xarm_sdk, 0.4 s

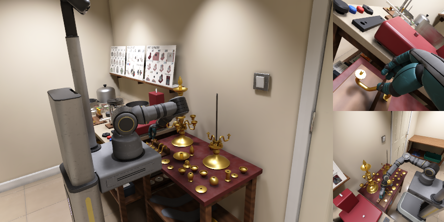R 373 352 90, -17 12 -98, -1 99 12, 15, tips 12 25 105, 20 53 105, 6 53 105. Base. Camera -271 -860 704, 51 80 -31, 83 -55 -6
arm.set_servo_cartesian([373.2, 351.8, 89.8, 172.7, -9.8, -178.1])
arm.set_gripper_position(162)
arm.move_thumb(12.4, 25.3, 104.8)
arm.move_index(19.6, 53.4, 105.4)
arm.move_middle(5.6, 53.2, 105.0)
base.move(0.0, 0.0, 0.0)

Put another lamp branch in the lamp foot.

arm.set_servo_cartesian([372.7, 352.1, 54.3, 172.5, -10.5, -178.1])
arm.set_gripper_position(160)
arm.move_thumb(12.5, 25.3, 104.9)
arm.move_index(19.6, 53.3, 105.4)
arm.move_middle(5.6, 53.3, 105.0)
